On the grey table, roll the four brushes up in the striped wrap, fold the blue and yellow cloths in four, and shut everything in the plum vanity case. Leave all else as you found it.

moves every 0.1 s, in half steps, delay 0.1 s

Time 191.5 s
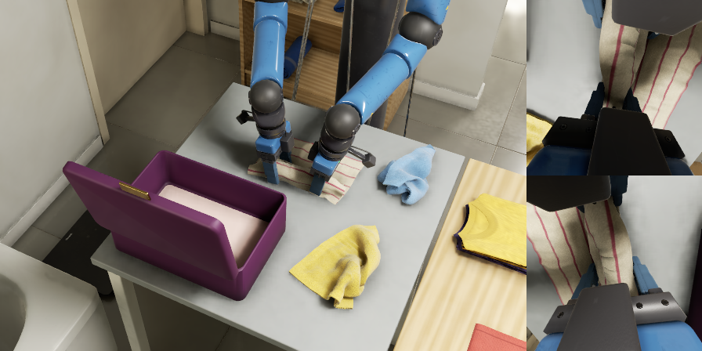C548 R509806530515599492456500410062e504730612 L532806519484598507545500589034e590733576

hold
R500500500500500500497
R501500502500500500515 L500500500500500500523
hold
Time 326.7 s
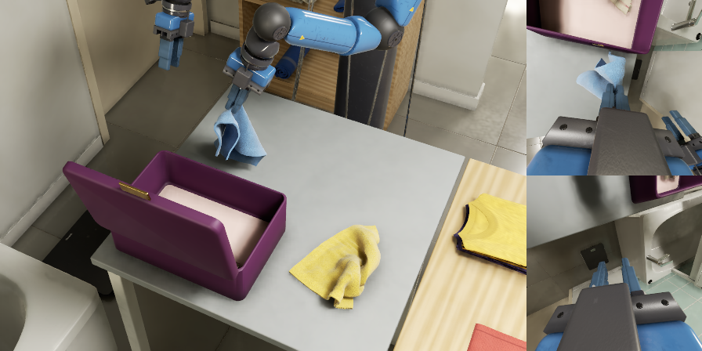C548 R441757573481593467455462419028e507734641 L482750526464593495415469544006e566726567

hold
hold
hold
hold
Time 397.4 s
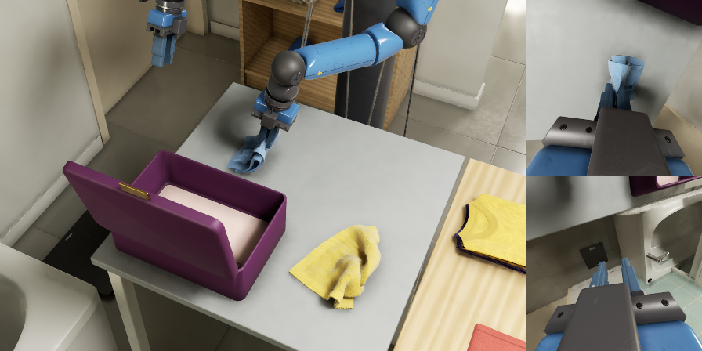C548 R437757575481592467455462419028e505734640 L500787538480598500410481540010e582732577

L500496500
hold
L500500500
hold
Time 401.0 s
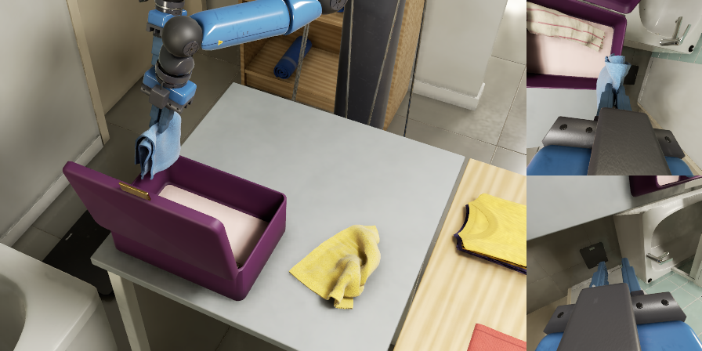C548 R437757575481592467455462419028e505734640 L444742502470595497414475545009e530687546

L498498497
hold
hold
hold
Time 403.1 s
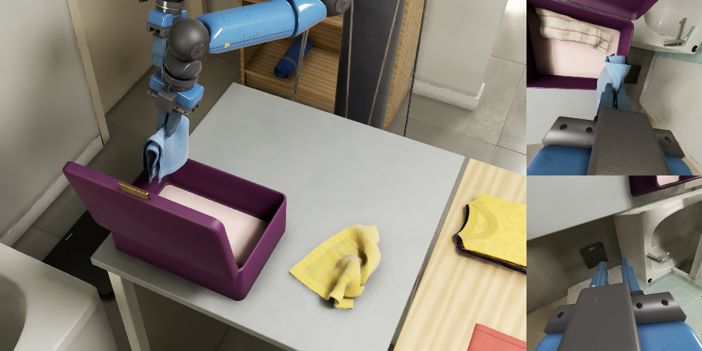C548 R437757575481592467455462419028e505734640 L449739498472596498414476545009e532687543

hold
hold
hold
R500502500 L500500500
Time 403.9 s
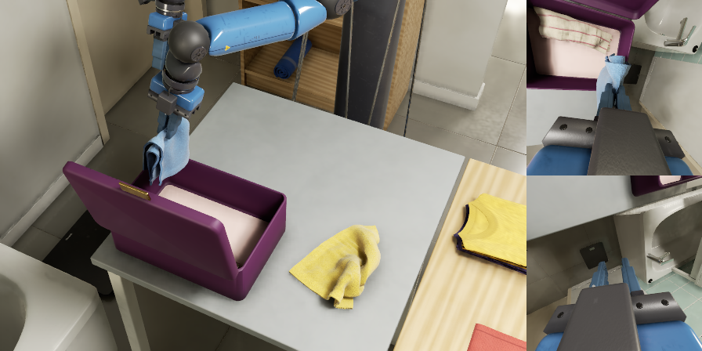C548 R437760575481592467455462419028e506737640 L449742498472596498414476545009e532689543

R500552500e501542502 L500552500e500542500
R500550500e501542502 L500548500e500540500
R500542500e500540500 L500542500e500540500
R502538499e499540498 L500538500e500540500
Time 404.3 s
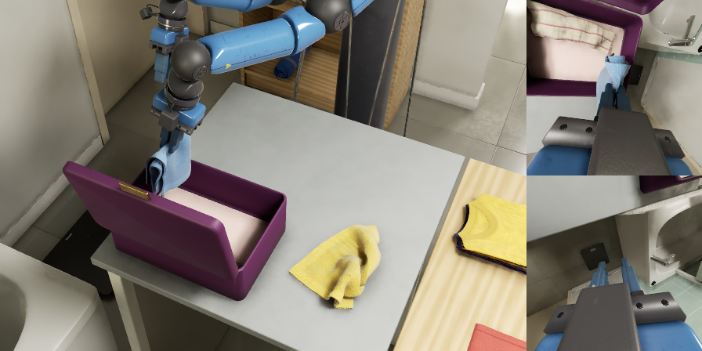C548 R437771575481592467455462419028e506746641 L449753498472596499414476545009e532698543

R502536499e499540498 L500538500e500540500
R500536500e499540498 L500536500e500540500
R500540500e500540500 L500538500e500542500
R500542500e500542500 L500540500e500542500
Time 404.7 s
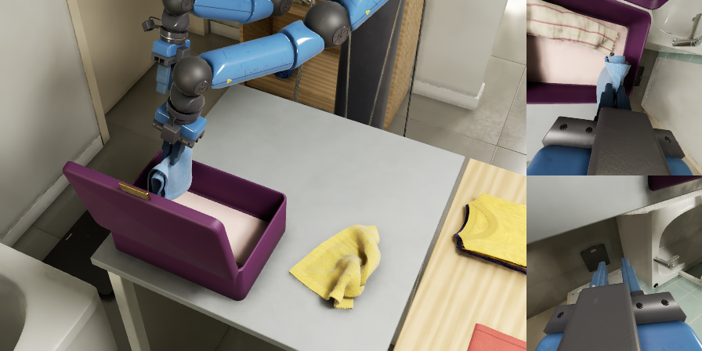C548 R437780575481592467455462419028e506755641 L449762498472596498414476545009e532707543

R501540502e499542498 L501540502e500542500
R501540502e499542498 L501540502e500542500
R500534500e497542499 L500536500e500542500
R500524500e495538496 L500524500e500538500
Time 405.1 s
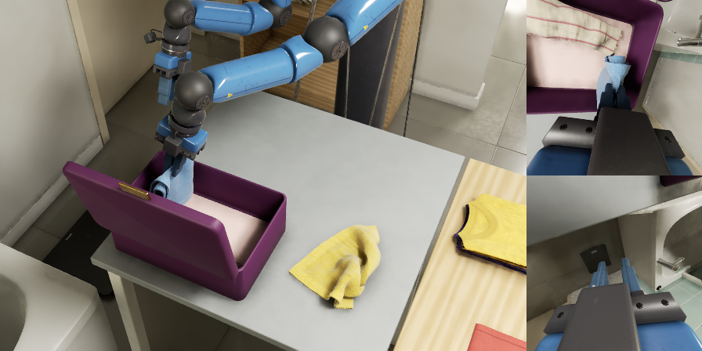C548 R437789575481592467455462419028e506764641 L449771498472596499414476545009e532717543

R500510500 L500510500
hold
hold
hold
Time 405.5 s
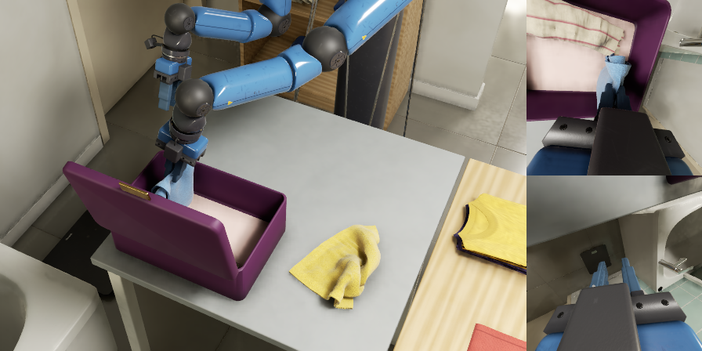C548 R437792575481592467455462419028e505769640 L449774498472596498414476544009e532721543

hold
hold
hold
hold
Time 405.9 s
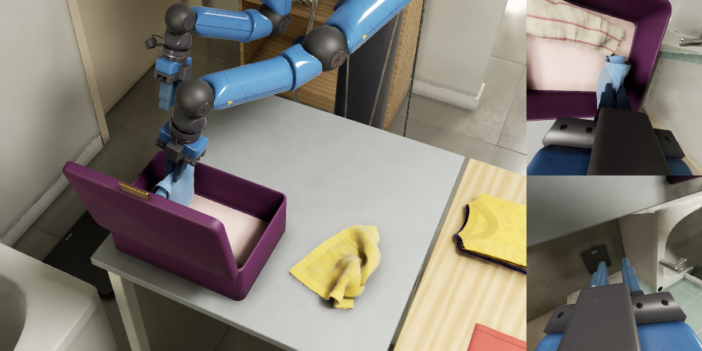C548 R437792575481592467455462419028e505769640 L449774498472596498414476545009e532721543

hold
hold
hold
hold
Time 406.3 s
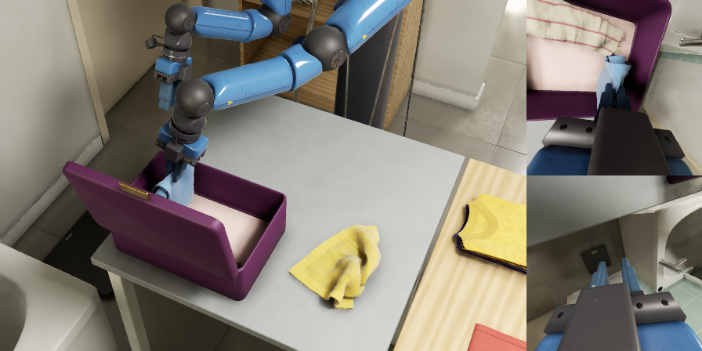C548 R437792575481592467455462419028e505769640 L449774498472596498414476545009e532721543

hold
L497500502
L492500507
L484502513501500502500
L479506516
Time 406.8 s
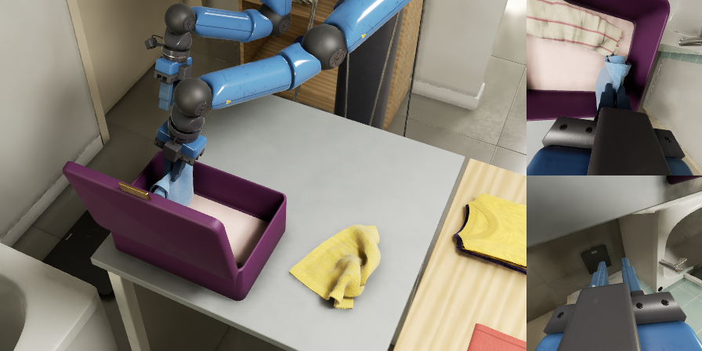C548 R437792575481592467455462419028e505769640 L448775499472596499414476544009e531721543

L484512513
L494520506499500503500
L508524498
L517524490
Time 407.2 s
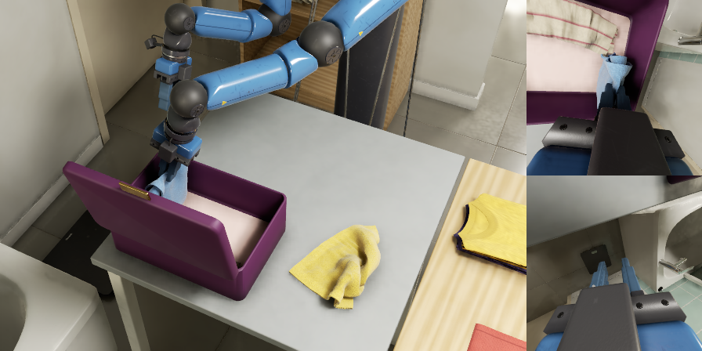C548 R437792575481592467455462419028e505769640 L445778501471596499414474544009e530719544

L521522488502502499500
L523524487
L522522486
L521522488499500498500
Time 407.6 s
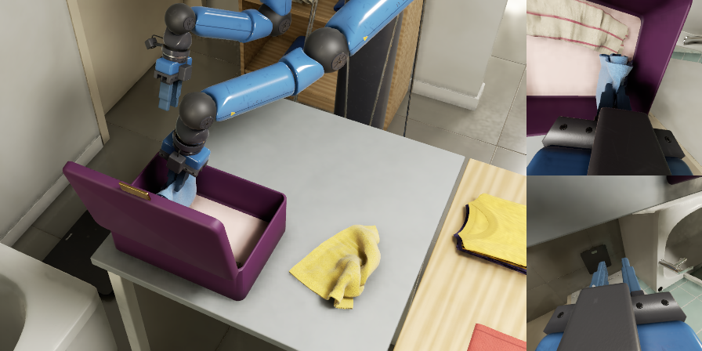C548 R437792575481592467455462419028e505769640 L450783498471596500414474545009e533723543

L521520488
L523520487
L523520487502500499500
L523522487501500497500
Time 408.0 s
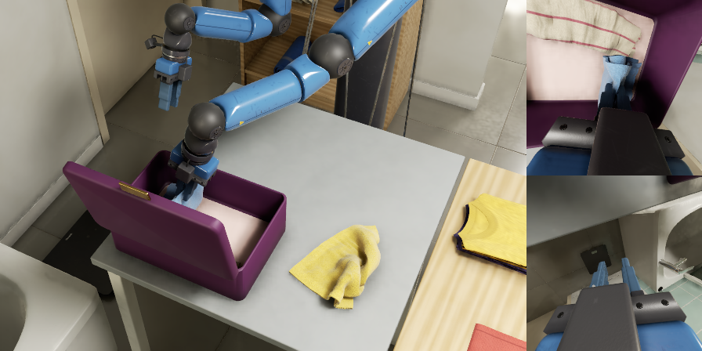C548 R437792575481592467455462419028e505769640 L455789495472596500414475545009e536726542

L523522487
L523522487
L522520486501500497500
L523522487
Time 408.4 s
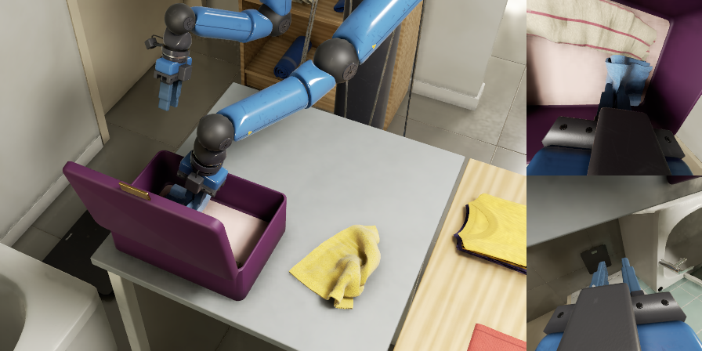C548 R437792575481592467455462419028e505769640 L460794492474596500414476544009e539728540

L521520488
L521520488501500497500
L517516490
L514514492
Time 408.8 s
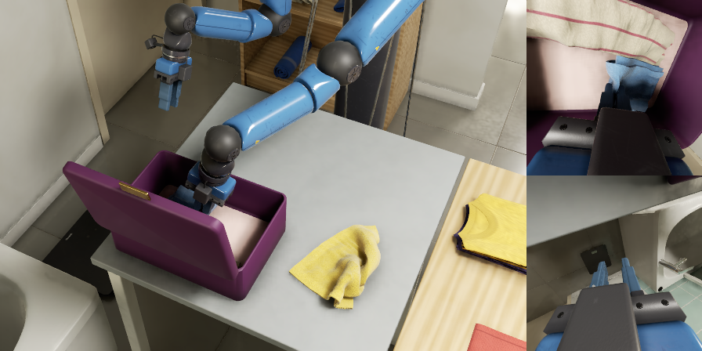C548 R437792575481592467455462419028e505769640 L464798490475597501413477544009e540729539

L510510494
L507504496
hold
hold
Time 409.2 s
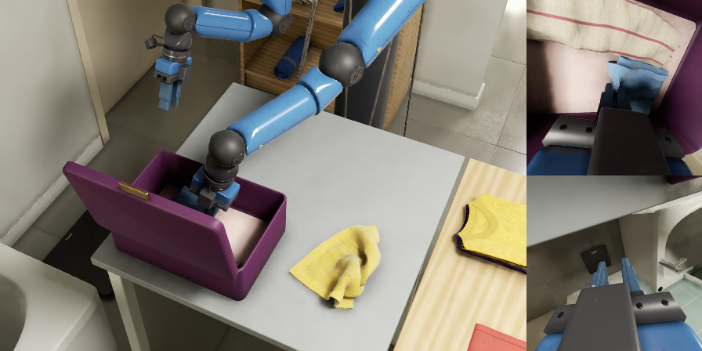C548 R437792575481592467455462419028e505769640 L466800489475597501413477544009e541729539

L500500500
hold
L500500500500500500533
hold
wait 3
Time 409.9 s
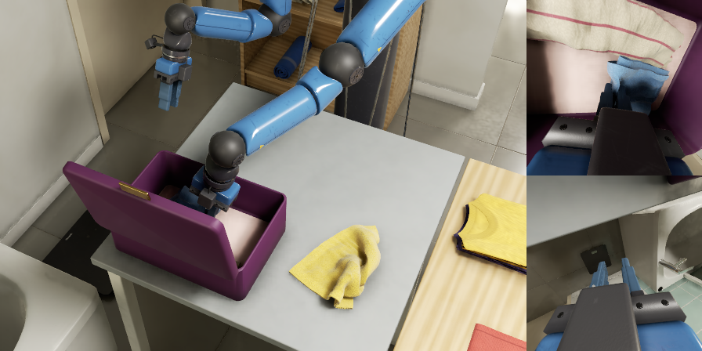C548 R437792575481592467455462419028e505769640 L466800488475597501413477544018e541729539

hold
hold
hold
R500496500 L500496500
R500488500e499488498 L500486500e500488500
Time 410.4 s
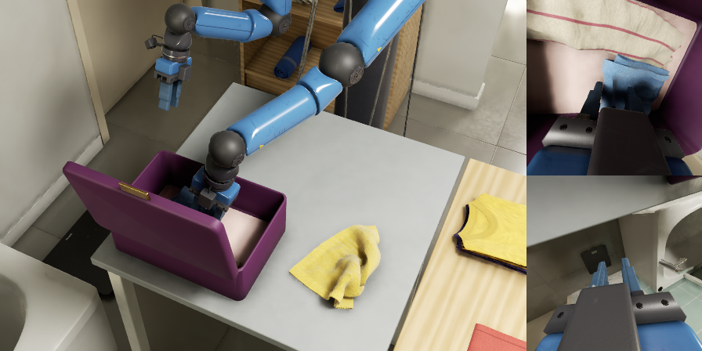C548 R437792575481592467455462419028e505769640 L466800488475597501413477544042e541729539

R500474500e500474500 L501474502e500472500
R501462502e500462500 L501460502e500462500
R501452502e497460499 L501452502e501460502
R501446502e495458496 L500446500e501462502
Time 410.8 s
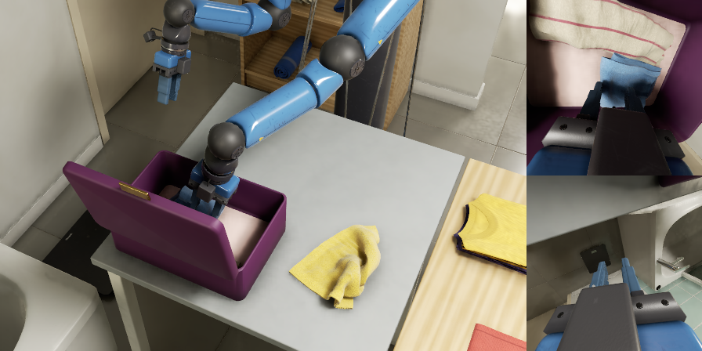C548 R437786575481592467455462419028e505764640 L466793489475597501413477544042e541725539

R500452500e496460497 L500452500e500460500
R500460500e499460498 L500460500e500460500
R500466500e500460500 L500464500e500460500
R500460500e500460500 L500460500e500460500
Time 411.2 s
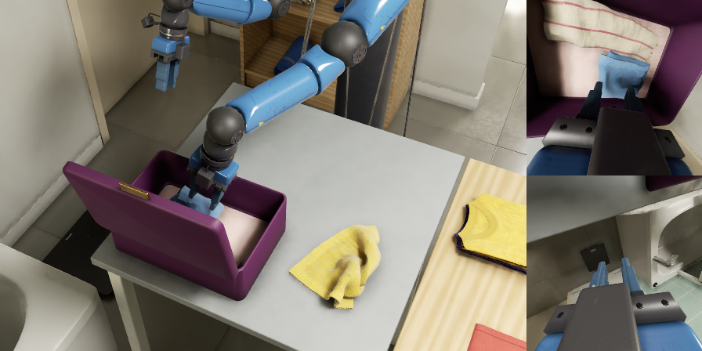C548 R437775575481592467455462419028e505755640 L466783488475597501413477544042e541716539

R500458500e500460500 L501458502e500460500
R500460500e500460500 L503460501e500458500
R503460501e500458500 L503460501e500458500
R503458501e500458500 L500458500e500458500
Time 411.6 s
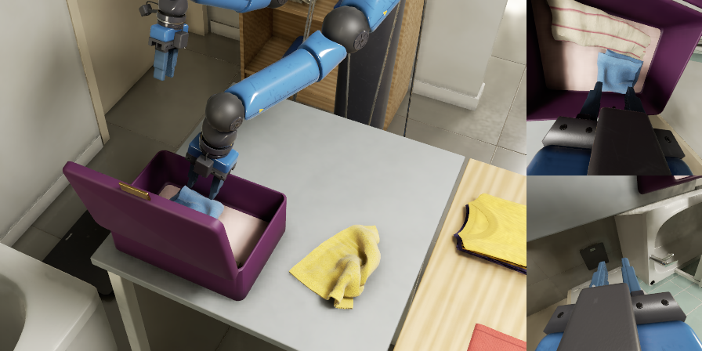C548 R437766575481592467455462419028e505746640 L466774489475597501413477544042e541707539

R500458500e500460500 L500458500e500458500
R500464500e500460500 L500464500e497456499
R500476500e504462503 L500476500e496458497
R500490500 L500490500e497476499
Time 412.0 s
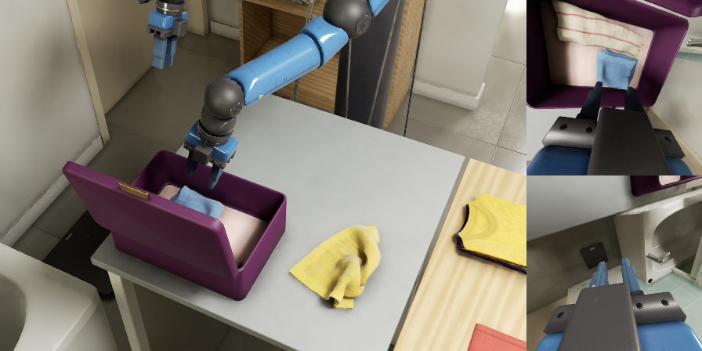C548 R437758575481592467455462419028e505737640 L466765488475597501413477544042e541697539

hold
hold
hold
hold
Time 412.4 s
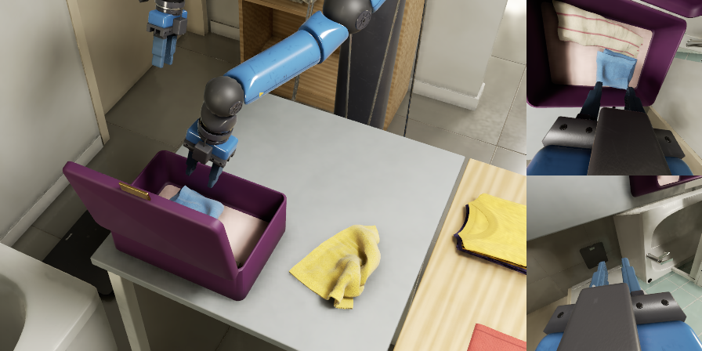C548 R437758575481592467455462419028e506734640 L466765488475597501413477544042e541694539

L514498501499504498493
L531498501499510498500
L556498501498516497500
L576498501497522495495
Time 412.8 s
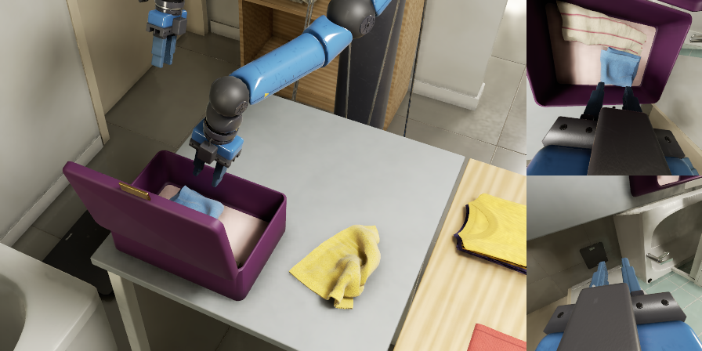C548 R437758575481592467455462419028e505734640 L470765489476597501415479549035e544698540

L590500500498526492500
L594500500498528492500
L592500501498530492500
L592502501496530493500
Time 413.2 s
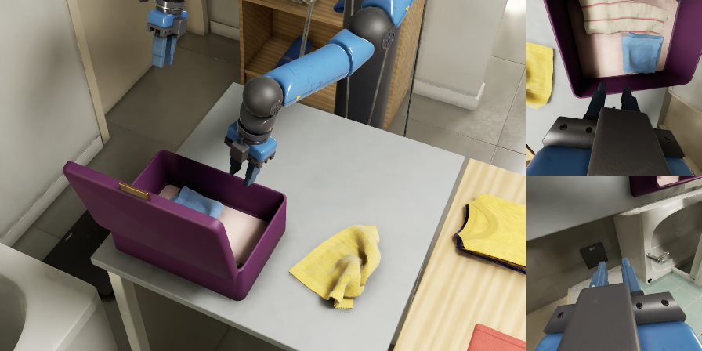C548 R437757575481592467455462419028e505734640 L490765489482598503426484565030e555710543

L594504500496530493500
L594506500497530490500
L593510498495530491500
L590518498495530491500
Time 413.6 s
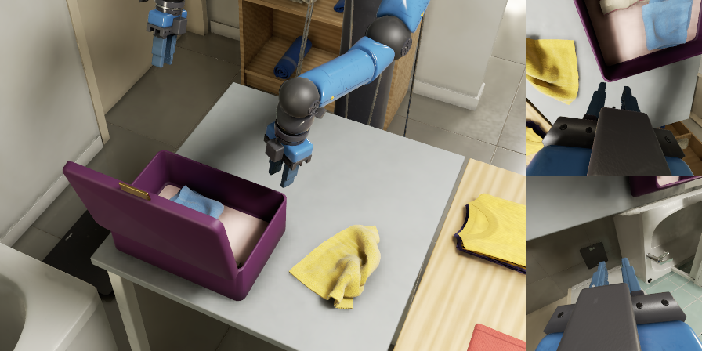C548 R437757575481592467455462419028e505734640 L513766489488599503445491583030e569720549

L589524496495530491500
L588530497496530493500
L583538497494530494500
L579544495492530493500
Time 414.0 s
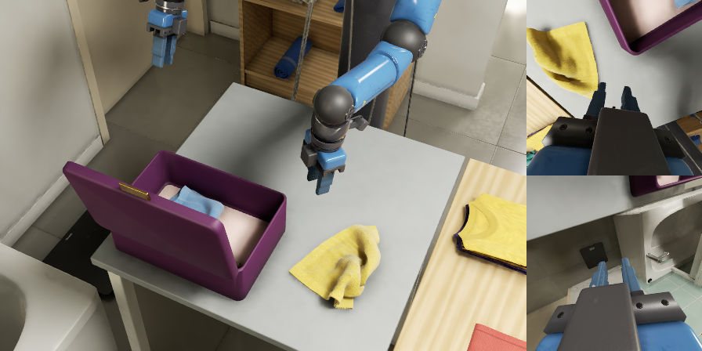C548 R437757575481592467455462419028e505734640 L530772488494600502462496592030e576724552

L577548494492530493500
L575552495493530495500
L571556495493530495500
L568558494493528495500
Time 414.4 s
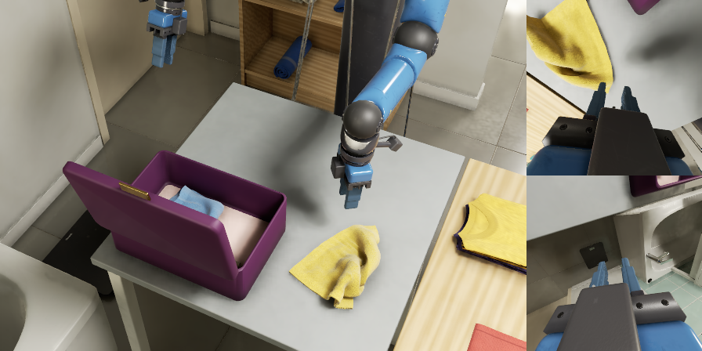C548 R437757575481592467455462419028e505734640 L547783487497600497484502599030e584728559

L559560495494524494500
L548560496495520496500
L529558498496512497500
L511554499
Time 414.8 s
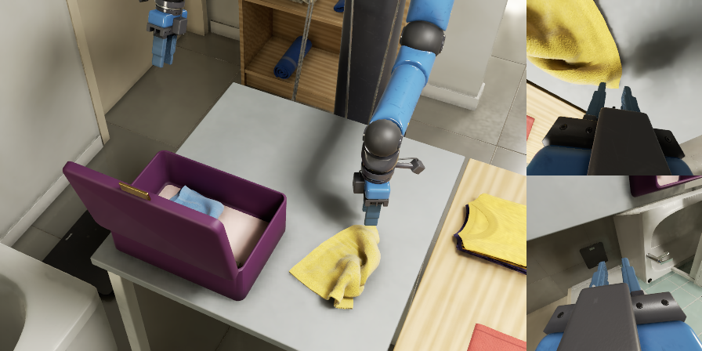C548 R437757575481592467455462419028e505734640 L559796486500600494502506600030e589730563

L502546499
L500536500
L498522501
L498512501
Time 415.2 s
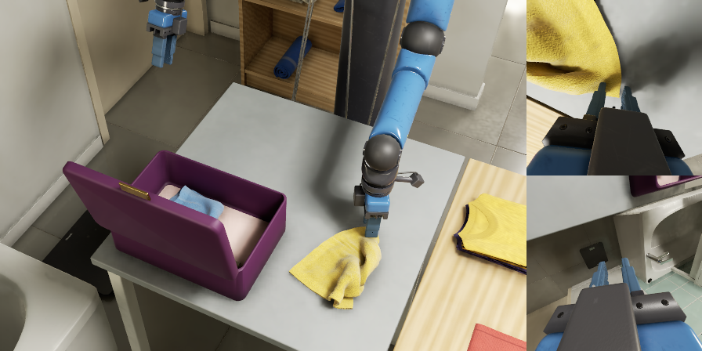C548 R437757575481592467455462419028e505734640 L560806485500600493502507600030e589730562

L500506500
L500502500500502500500
hold
hold
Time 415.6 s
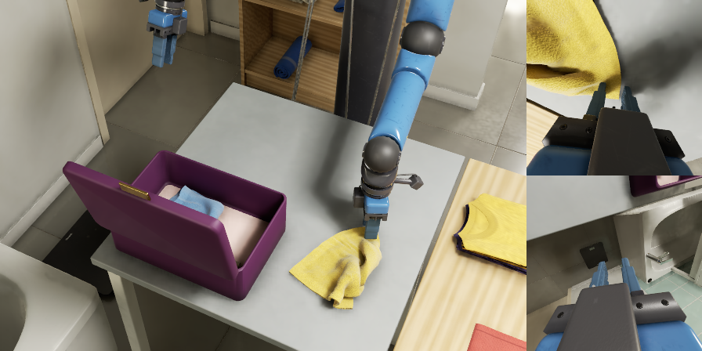C548 R437757575481592467455462419028e505734640 L560807485500600493503507600030e589730562

L500500500500500500493
hold
L500502500
hold
L501502502500500500493
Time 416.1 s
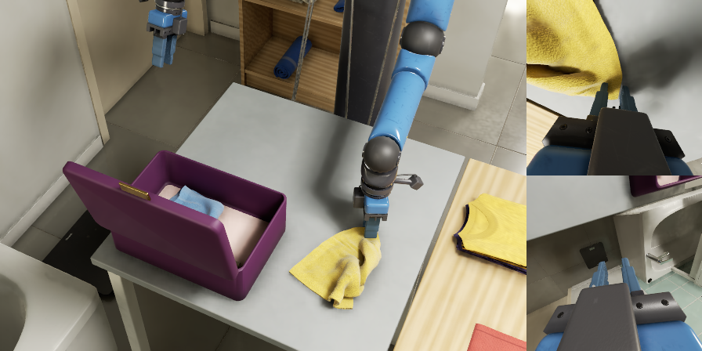C548 R437757575481592467455462419028e505734640 L560807485500600493503507600024e589730562

hold
L501502502501500502493
hold
L500502500502500499496
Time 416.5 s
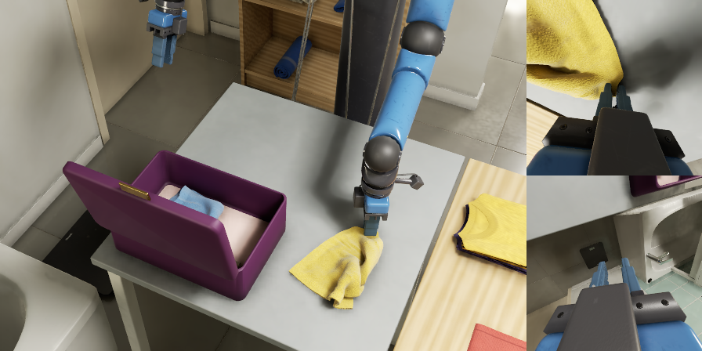C548 R437757575481592467455462419028e505734640 L560807485499600493503507600012e589730562

hold
L500504500500500500497
hold
L501506502502500499497
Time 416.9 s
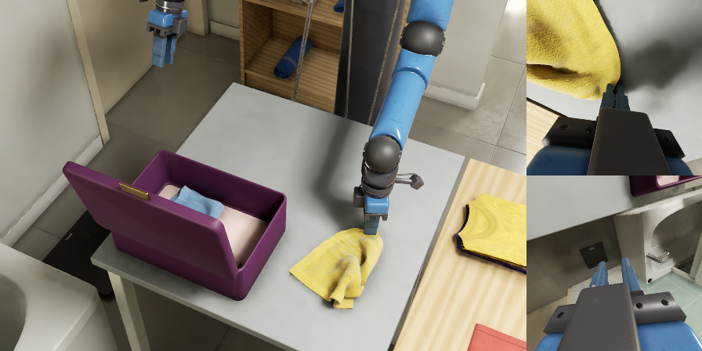C548 R437757575481592467455462419028e505734640 L560806485500600492503508600005e589730562

hold
hold
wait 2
L500506504500500500504
hold
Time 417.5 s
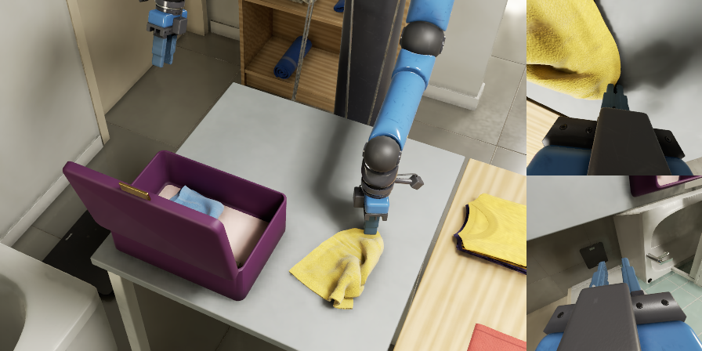C548 R437757575481592467455462419028e505734640 L560806485500600493503507600004e589730561

hold
hold
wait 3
L504500507503496501500
L507492512504492500500
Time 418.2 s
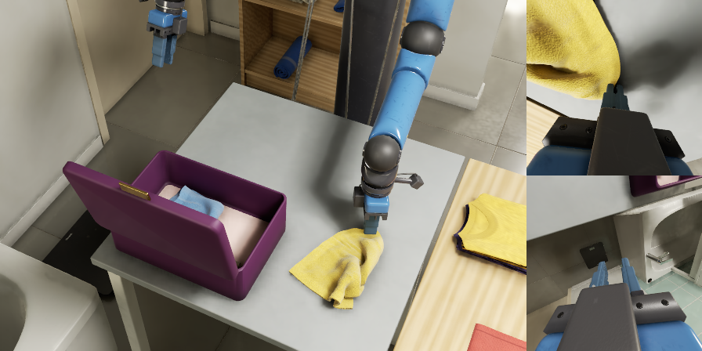C548 R437757575481592467455462419028e505734640 L560806485500600492503508600004e589730562

L511480519505488497500
L515466526503482498500
L518460531503480498500
L520462537505478497500
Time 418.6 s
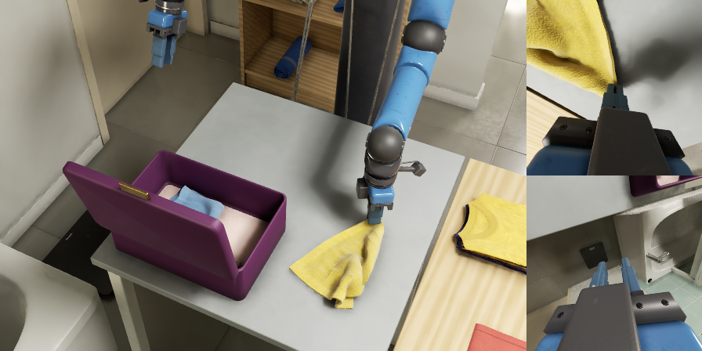C548 R437757575481592467455462419028e505734640 L562801490501600495492505600003e590731566

L520468539504478500500
L522476543503480501500
L522482547503480501500
L522486547503480501500
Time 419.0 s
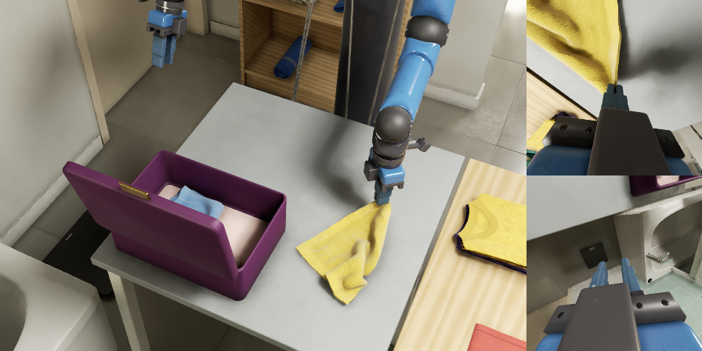C548 R437757575481592467455462419028e505734640 L567794499502600498477502597003e594733574

L522488547503482501500
L521490550501482502500
L519492551501482502500
L515492551500482500500
